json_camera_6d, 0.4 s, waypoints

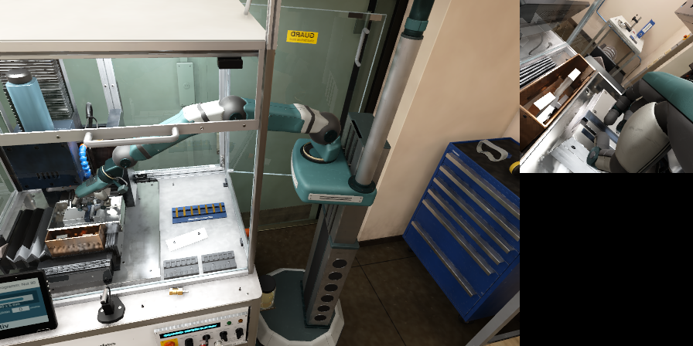R -554 124 1085, -19 79 58, -94 2 -33, 5, tips 18 32 106, 18 62 108, 6 43 74. Base. Camera 1958, 7 -79 -62
{"arm": {"position": [-0.554, 0.124, 1.085], "rotation": [0.275, 0.609, -0.744, -0.943, 0.021, -0.332], "gripper": 0.005, "thumb": [0.018, 0.032, 0.106], "index": [0.018, 0.062, 0.108], "middle": [0.006, 0.043, 0.074]}, "base": [0.000, 0.000, 0.000]}

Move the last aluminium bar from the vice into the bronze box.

{"arm": {"position": [-0.556, 0.123, 1.086], "rotation": [0.240, 0.586, -0.774, -0.953, -0.009, -0.302], "gripper": 0.005, "thumb": [0.018, 0.032, 0.106], "index": [0.018, 0.062, 0.108], "middle": [0.006, 0.044, 0.074]}, "base": [0.000, 0.000, 0.000]}
